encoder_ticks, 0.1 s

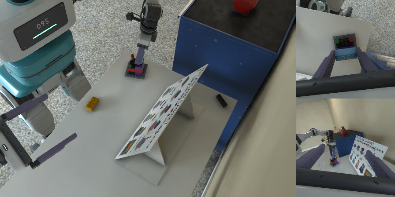R joints 32 49 -2 97 -49 81 -32, 456 -198 1127, 11 99 -7, 92 -13 -37, 128. L joints 101 79 -108 124 -81 86 -106, 308 322 865, -16 -10 -98, -50 87 0, 63. Torso joints 321. Base. Camera 900 -369 1824, -35 46 -82, 76 65 4
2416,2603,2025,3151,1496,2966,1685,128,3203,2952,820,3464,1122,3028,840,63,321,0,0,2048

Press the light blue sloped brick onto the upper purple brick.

2416,2603,2025,3151,1496,2966,1685,128,3192,2951,815,3463,1111,3017,841,53,321,0,0,2048
